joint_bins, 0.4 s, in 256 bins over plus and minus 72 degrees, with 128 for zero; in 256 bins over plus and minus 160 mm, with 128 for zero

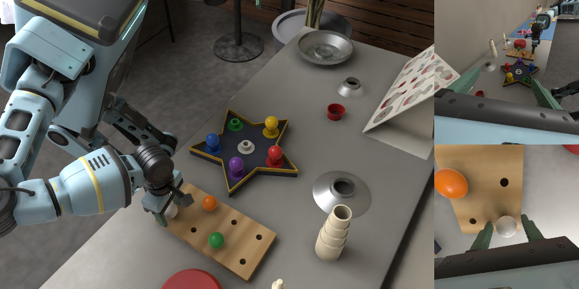R joints 79 87 -73 132 -107 76 -119, 331 -388 44, 0 -2 -100, -23 -97 1, 60. L joints 79 41 -19 94 114 -83 116, 541 197 329, 8 -93 -35, -95 4 -32, 110. Torso joints 390. Base. Camera 603 -795 838, -19 62 -76, 98 20 -8

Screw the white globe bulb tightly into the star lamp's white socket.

128 128 128 128 128 128 128 75 128 128 128 128 128 128 128 255 128 128 128 128
